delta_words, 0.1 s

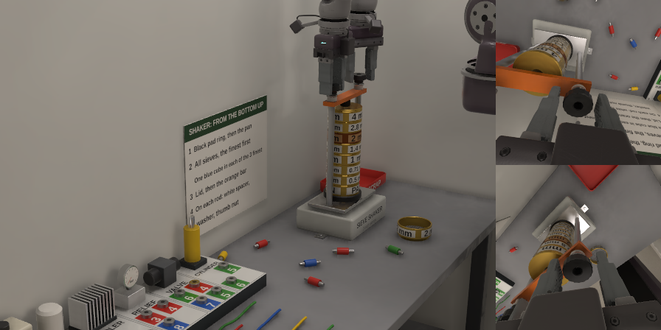R 264 422 1937, 0 100 0, 91 0 41, 47. L 187 422 1824, -1 100 1, -56 0 -83, 47. Base. Camera 776, 0 32 95, 100 1 0

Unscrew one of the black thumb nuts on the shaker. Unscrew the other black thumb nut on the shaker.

R right 0 cw 1 L right 0 cw 1 B500500500
